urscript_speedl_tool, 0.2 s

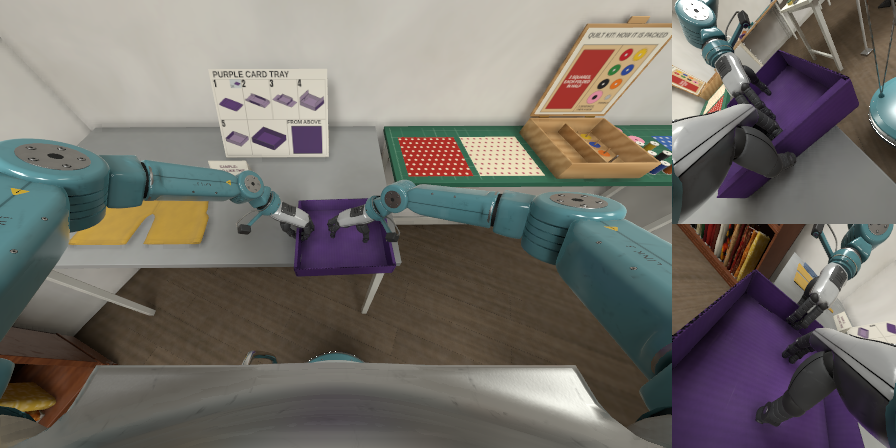R 40 583 361, -1 100 1, -98 -1 22, 84, tips 15 -2 124, 21 96 126, 4 97 125. L -113 577 359, -2 100 0, -100 -2 -4, 4, tips 15 -40 123, 21 -58 124, 5 -59 124. Base. Head 0 55. Camera 600, 0 82 57, 100 0 0

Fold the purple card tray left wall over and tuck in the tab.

speedl(in_tool([0.027, -0.011, -0.088, -0.07, 0.00, -0.04]), a=5) # right
rq_move(96) # right
set_thumb([-0.002, 0.033, 0.001]) # right
set_index([0.000, -0.036, 0.000]) # right
set_middle([-0.002, -0.030, 0.000]) # right
speedl(in_tool([0.000, 0.000, 0.000, 0.00, 0.00, 0.00]), a=5) # left
rq_move(255) # left
set_thumb([0.000, 0.000, 0.000]) # left
set_index([0.000, 0.000, 0.000]) # left
set_middle([0.000, 0.000, 0.000]) # left
set_base([0.000, 0.000, 0.00])
set_head([0.00, 0.00])
